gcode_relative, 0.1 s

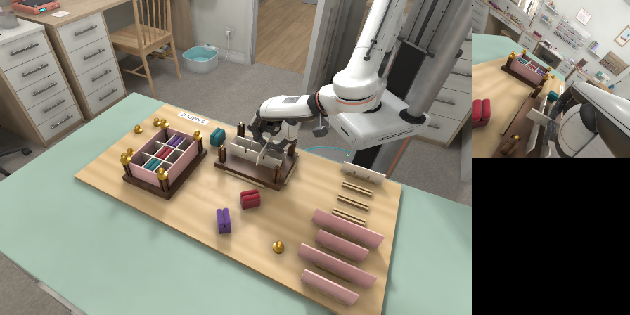R 559 201 80, 13 -12 -98, 60 -78 18, 0, tips 24 56 154, 26 76 156, 9 64 89, -14 61 79, -31 59 76. Camera 853 740 632, -25 -67 -70, -94 35 1

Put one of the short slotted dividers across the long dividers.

G91 G1 X-0.1 Y-0.4 Z-2.1 A0.0 B0.0 C0.0 S0.4
